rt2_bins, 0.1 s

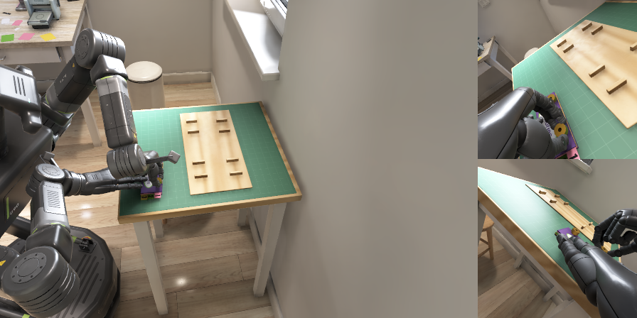R 357 100 760, 9 24 -97, 72 65 23, 30, tips 55 104 75, 27 143 97, 5 153 102, -18 145 98, -40 123 85. L 493 123 822, 13 6 -99, 29 -96 -3, 13, tips 15 -33 123, 23 -60 125, 6 -61 125, -10 -43 56, -22 -41 51. Base. Camera 796 -489 1563, -8 71 -70, 98 17 6

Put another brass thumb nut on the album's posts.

0 128 128 128 128 128 128 216 128 128 128 128 128 128 128 128 128 128 128 128 128 128 128 128 128 126 128 128 128 255 128 128 128 128 128 128 128 128 128 128 128 128 128 128 128 128 128 128
